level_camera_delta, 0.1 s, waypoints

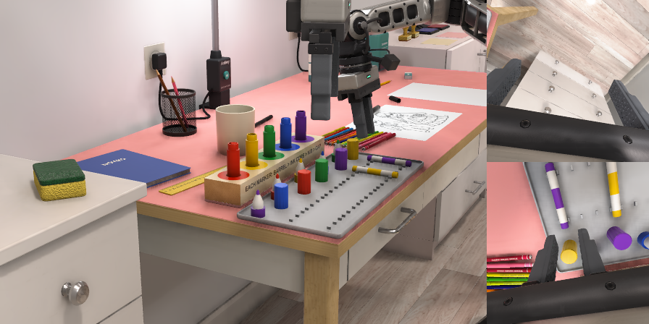R 240 391 1454, 17 98 -9, -52 2 -86, 26. L 93 190 855, 0 100 0, -19 0 -98, 110. Base. Camera 1212, 0 30 95, 100 1 0

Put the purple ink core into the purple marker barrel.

R508502502496500494500 L501500499 B500500500
